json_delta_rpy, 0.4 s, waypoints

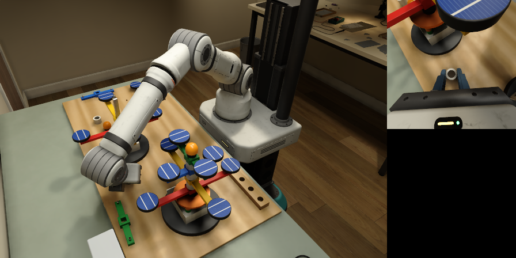R 589 209 878, -30 -50 -81, -86 51 0, 26. Camera 708 792 1508, -39 -67 -63, -87 50 0

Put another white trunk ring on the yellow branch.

{"arm": {"position": {"x": 52.9, "y": -79.0, "z": 118.9}, "rotation": {"roll": 0.0, "pitch": 0.2, "yaw": 7.6}, "grip": 0.00}}
